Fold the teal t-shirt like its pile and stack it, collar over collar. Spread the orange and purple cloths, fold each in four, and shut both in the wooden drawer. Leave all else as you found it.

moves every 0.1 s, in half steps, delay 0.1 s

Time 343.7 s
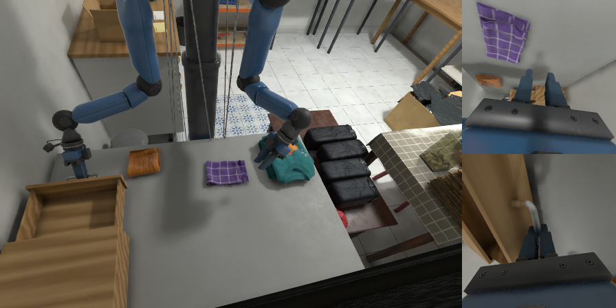C554 R377713356514582444482558580010e431657439 L542689370452582469535486408027e531656456

hold
hold
R499498503502502499504
R499500503502502499518
hold
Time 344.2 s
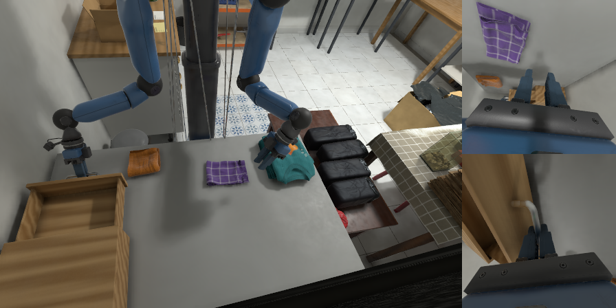C554 R376713358514582444482558580010e432657439 L542689370452582469535485408027e531656456

hold
R500500500500502500500
R500498500
R500492504504502500500
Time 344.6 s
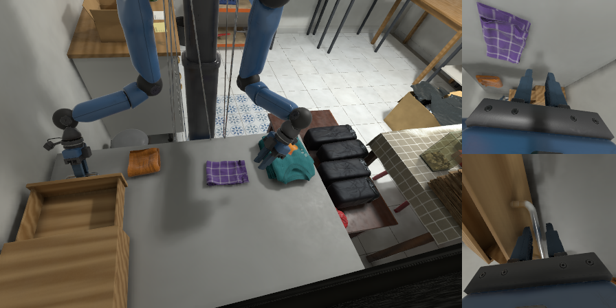C554 R376713358513582444483557580028e432657439 L542689370452582469535485408027e531656456

R499484512509504500500
R497476517511504499500
R496468520511504499503
R498464519511504499500
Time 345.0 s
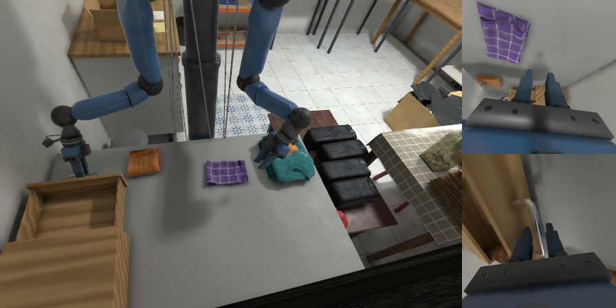C554 R376710360512585448485553583028e432657439 L542689370452582469535485408027e531656456

R500464513511506499500
R507464506514514496500
R517464499516524492500
R531464495516528492500
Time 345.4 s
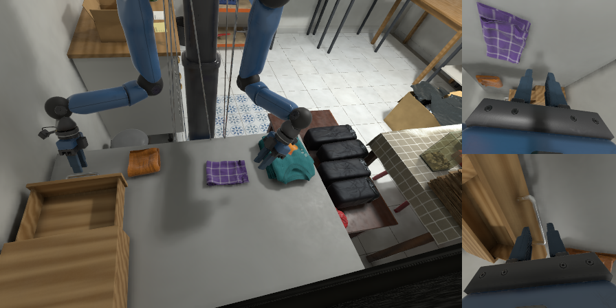C554 R376702363510589455491545589031e432657439 L542689370452582469535485408027e531656456

R541464494515530491500
R551464492515530491503
R558468491515528491500
R561478494515528491500
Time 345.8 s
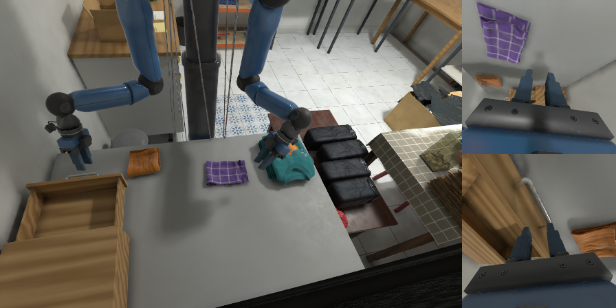C554 R385694361507593465514534593031e432657440 L542689370452582469535485408027e531656456

R562486495515530491500
R565494496512530492500
R569500497511530495503
R578504497511530495500
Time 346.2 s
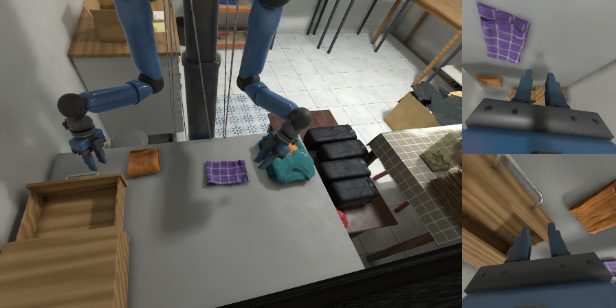C554 R399690360505596474536522590034e432657443 L542689370452582469535485408027e531656456

R585504498509530496500
R590508500509530496500
R593510501508530494500
R595510504510530493500
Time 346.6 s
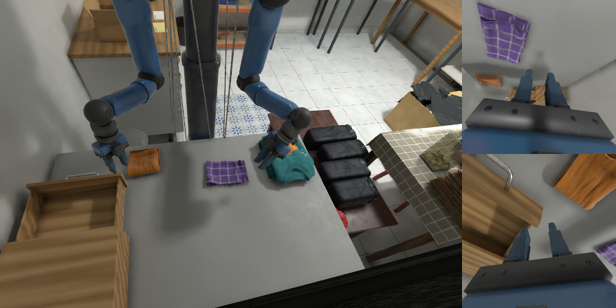C554 R417691360502598481557515581037e431657446 L542689370452582469535485408027e531656456

R594512507511530495503
R593512510511532495500
R590514513508530494504
R586516515506526495500
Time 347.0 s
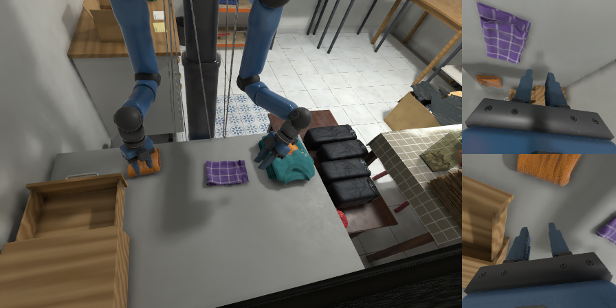C554 R438694362501599488575507566037e428657445 L542689370452582469535485408027e531656456

R584518518506524495505
R583520521506524495500
R583524521506524495500
R582528524506524495500
